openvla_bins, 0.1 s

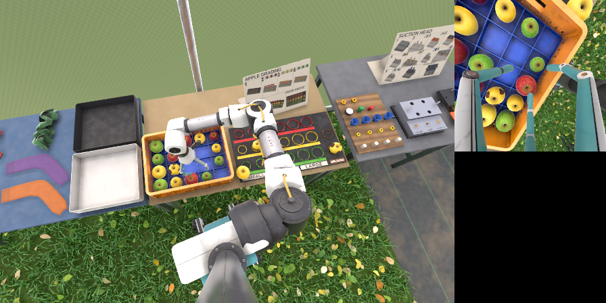R -157 83 1150, 19 41 89, 21 87 -44, 84, tips 0 -48 199, 42 24 200, -41 24 199. Base. Camera 1253, 0 -36 -93

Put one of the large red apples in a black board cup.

116 134 125 127 129 128 122 128 128 128 128 128 128 128 128 128 128 128 128
